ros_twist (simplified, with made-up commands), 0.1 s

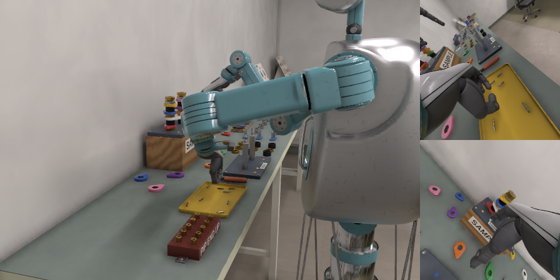R 541 -360 220, 0 0 -100, 99 17 0, 96, tips 15 -12 123, 21 106 124, 4 106 125. L 423 -72 50, -9 -1 -100, -14 99 1, 5, tips 18 -32 107, 18 -62 108, 6 -43 74. Base. Camera 30 1143 517, 32 -92 -25, -94 -33 0

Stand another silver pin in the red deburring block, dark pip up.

right_twist: {linear: {x: 0.000, y: 0.000, z: 0.000}, angular: {x: 0.00, y: 0.00, z: 0.00}}
right_gripper: {position: 0.096}
right_thumb: {thumb_x: 0.000, thumb_y: 0.000, thumb_z: 0.000}
right_index: {index_x: 0.000, index_y: 0.000, index_z: 0.000}
right_middle: {middle_x: 0.000, middle_y: 0.000, middle_z: 0.000}
left_twist: {linear: {x: 0.000, y: -0.112, z: -0.060}, angular: {x: -0.07, y: 0.80, z: -0.18}}
left_gripper: {position: 0.005}
left_thumb: {thumb_x: 0.000, thumb_y: 0.000, thumb_z: 0.000}
left_index: {index_x: 0.000, index_y: 0.000, index_z: 0.000}
left_middle: {middle_x: 0.000, middle_y: 0.000, middle_z: 0.000}
cmd_vel: {linear: {x: 0.000, y: 0.000}, angular: {z: 0.00}}
